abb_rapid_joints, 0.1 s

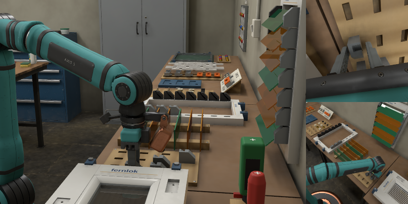R joints 41 -2 110 0 72 -23, 487 -366 35, 0 0 -100, 30 95 0, 38. Base. Camera 393 -1343 483, 14 96 -26, 99 -15 -1
MoveAbsJ [40.7,-2.1,109.9,0.1,72.1,-23.4], vmax, fine, tool0;
g_MoveTo 37.8;
Set_base [0.0,0.0,0.0];

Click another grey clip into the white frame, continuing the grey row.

MoveAbsJ [40.8,-2.0,109.9,0.1,72.2,-23.4], vmax, fine, tool0;
g_MoveTo 0.0;
Set_base [-0.1,-0.1,0.0];
